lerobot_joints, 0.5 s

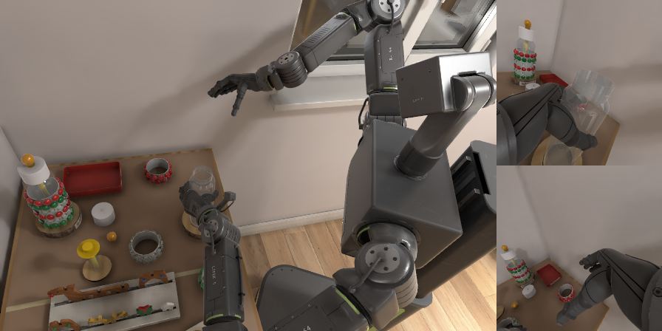R joints -19 133 25 134 -126 38 -30, 501 -170 340, 39 59 -71, 83 -56 0, 81, tips 13 -10 103, 18 89 104, 3 90 105, -11 90 102, -24 88 86. L joints 59 49 -81 120 20 -29 121, 490 -2 165, 2 -87 -49, -100 -1 -2, 61, tips 12 -2 104, 17 -75 105, 4 -76 105, -11 -77 102, -23 -74 91. Torso joints 676. Base. Camera 321 537 915, 7 -66 -74, -96 -26 14
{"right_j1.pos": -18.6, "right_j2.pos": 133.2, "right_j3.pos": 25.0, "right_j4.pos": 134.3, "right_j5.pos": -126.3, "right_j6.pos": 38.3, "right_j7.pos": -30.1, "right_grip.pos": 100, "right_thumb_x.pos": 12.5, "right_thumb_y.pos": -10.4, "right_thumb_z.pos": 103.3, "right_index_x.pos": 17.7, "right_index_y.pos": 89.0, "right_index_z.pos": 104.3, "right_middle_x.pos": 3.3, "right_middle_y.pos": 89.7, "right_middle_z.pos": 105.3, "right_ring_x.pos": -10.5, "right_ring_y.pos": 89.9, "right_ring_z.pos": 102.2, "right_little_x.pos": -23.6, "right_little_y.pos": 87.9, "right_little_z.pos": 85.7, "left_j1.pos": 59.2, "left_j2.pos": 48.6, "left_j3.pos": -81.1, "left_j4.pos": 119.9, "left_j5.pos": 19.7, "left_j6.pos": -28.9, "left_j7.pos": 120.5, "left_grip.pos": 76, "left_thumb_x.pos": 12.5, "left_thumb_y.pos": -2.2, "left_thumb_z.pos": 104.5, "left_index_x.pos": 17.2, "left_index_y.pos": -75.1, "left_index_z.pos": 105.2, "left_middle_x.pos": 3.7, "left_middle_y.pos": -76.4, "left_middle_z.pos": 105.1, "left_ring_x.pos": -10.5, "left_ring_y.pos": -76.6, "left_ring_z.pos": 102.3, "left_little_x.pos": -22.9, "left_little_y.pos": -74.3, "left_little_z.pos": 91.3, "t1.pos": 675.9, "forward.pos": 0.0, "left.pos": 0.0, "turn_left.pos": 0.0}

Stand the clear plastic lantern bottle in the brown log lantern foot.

{"right_j1.pos": -18.7, "right_j2.pos": 133.1, "right_j3.pos": 25.1, "right_j4.pos": 134.3, "right_j5.pos": -126.4, "right_j6.pos": 38.4, "right_j7.pos": -30.0, "right_grip.pos": 100, "right_thumb_x.pos": 12.5, "right_thumb_y.pos": -10.3, "right_thumb_z.pos": 103.3, "right_index_x.pos": 17.8, "right_index_y.pos": 89.0, "right_index_z.pos": 104.3, "right_middle_x.pos": 3.3, "right_middle_y.pos": 89.6, "right_middle_z.pos": 105.3, "right_ring_x.pos": -10.6, "right_ring_y.pos": 89.9, "right_ring_z.pos": 102.2, "right_little_x.pos": -23.6, "right_little_y.pos": 87.8, "right_little_z.pos": 85.8, "left_j1.pos": 56.6, "left_j2.pos": 48.2, "left_j3.pos": -80.4, "left_j4.pos": 118.8, "left_j5.pos": 17.9, "left_j6.pos": -28.0, "left_j7.pos": 120.2, "left_grip.pos": 57, "left_thumb_x.pos": 12.6, "left_thumb_y.pos": -21.4, "left_thumb_z.pos": 104.3, "left_index_x.pos": 17.7, "left_index_y.pos": -66.3, "left_index_z.pos": 106.2, "left_middle_x.pos": 3.3, "left_middle_y.pos": -70.8, "left_middle_z.pos": 104.3, "left_ring_x.pos": -9.9, "left_ring_y.pos": -72.7, "left_ring_z.pos": 102.7, "left_little_x.pos": -23.0, "left_little_y.pos": -74.3, "left_little_z.pos": 91.3, "t1.pos": 676.3, "forward.pos": -0.1, "left.pos": 0.0, "turn_left.pos": 0.0}
